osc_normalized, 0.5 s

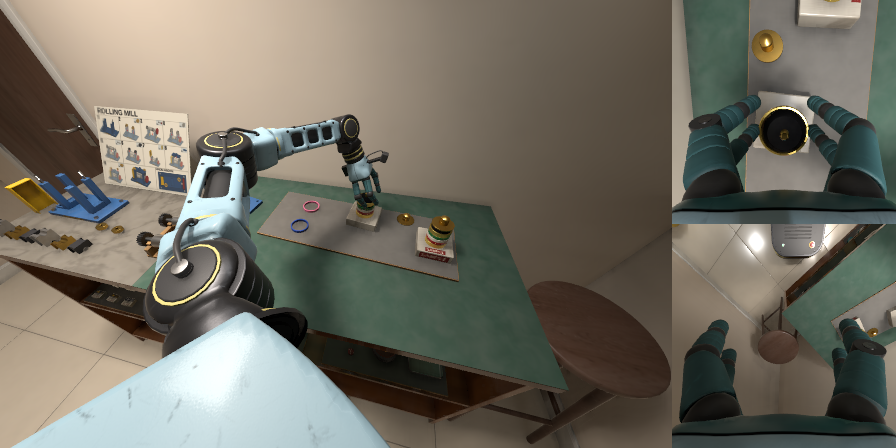R 396 -114 471, 0 0 -100, 0 100 0, 112, tips 19 -66 131, 19 66 131, -19 66 131, -19 -66 131. L 531 462 110, 27 -34 -90, -78 -62 0, 47, tips 18 32 131, 19 -32 131, -19 -35 131, -19 35 131. Base. Head 54 44. Camera 102 68 537, 43 58 -69, 80 -59 0

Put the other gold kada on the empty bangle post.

[0.000, 0.000, 0.000, 0.000, 0.000, 0.000, -1.00, 0.000, 0.000, 0.000, 0.000, 0.000, 0.000, 0.000, 0.000, 0.000, 0.000, 0.000, 0.000, 0.002, -0.001, -0.005, 0.000, 0.000, 0.000, -0.07, 0.000, 0.049, 0.000, 0.000, -0.045, -0.001, 0.000, -0.030, 0.003, 0.000, 0.028, 0.004, 0.000, 0.000, 0.000, 0.000, 0.000]
